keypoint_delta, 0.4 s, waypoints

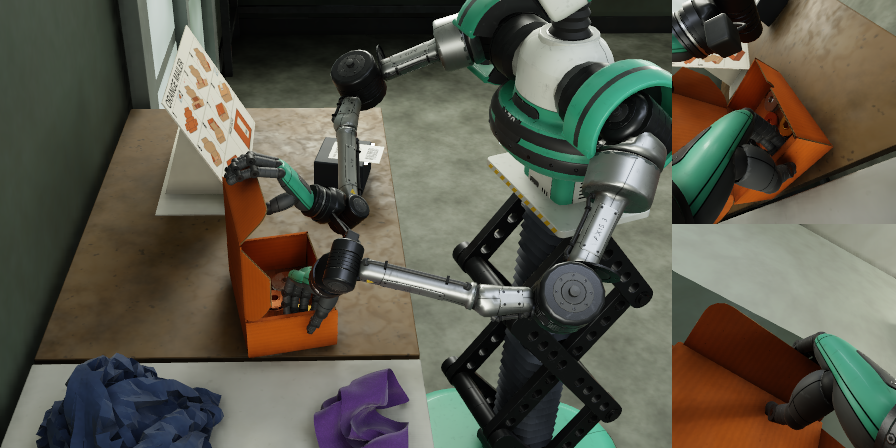R -163 769 1239, -96 8 -28, -8 -100 -2, 48, tips 15 15 124, 21 78 126, 4 78 125, -13 79 122, -27 84 108. L -38 956 1128, -25 97 -4, 17 0 -99, 4, tips 15 -36 124, 20 -55 125, 4 -55 125, -13 -53 122, -28 -53 110. Base. Camera 1011, 0 56 83, 100 -1 0

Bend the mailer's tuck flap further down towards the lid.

R500500499500506502499497501t500500500i500500499m500500500r500500500l499494502 L500500500499499504500499496t502474488i500513495m500504498r501505498l500501499 B500500500
